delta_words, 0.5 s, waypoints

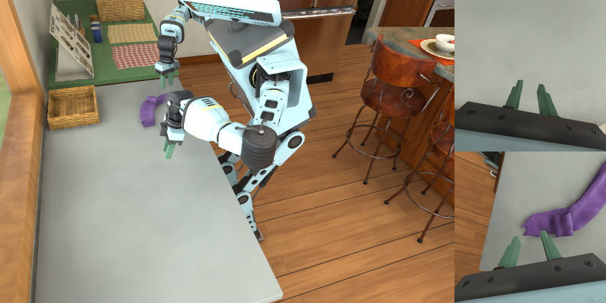R -251 876 1497, -6 100 -7, -58 -9 -81, 42. L -166 801 910, -24 97 -8, 30 0 -95, 30. Base. Camera 1741, 4 65 76, 100 -5 0

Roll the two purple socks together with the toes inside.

R right 2 down 48 away 2 L right 0 B500500500
